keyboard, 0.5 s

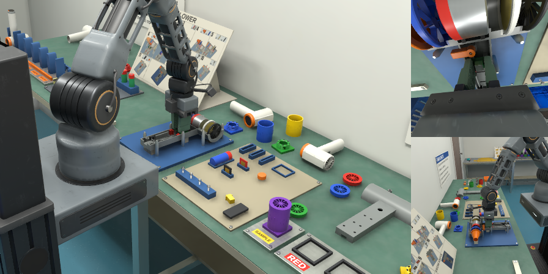R -45 730 1411, 0 100 0, 64 0 -77, 21. Base. Camera 787, 2 48 88, 100 -4 0

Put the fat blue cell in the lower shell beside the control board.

> r11
